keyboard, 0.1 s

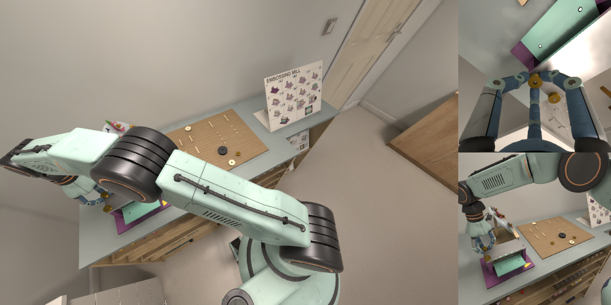R -476 565 199, 1 100 0, 77 -1 -63, 22, tips 0 -19 148, 18 9 147, -16 10 147. Base. Camera 691, 0 82 57, 100 0 0

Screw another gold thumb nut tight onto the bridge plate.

> e12 x18 thumb 0 5 -3 index -6 -3 -4 middle 5 -3 -3
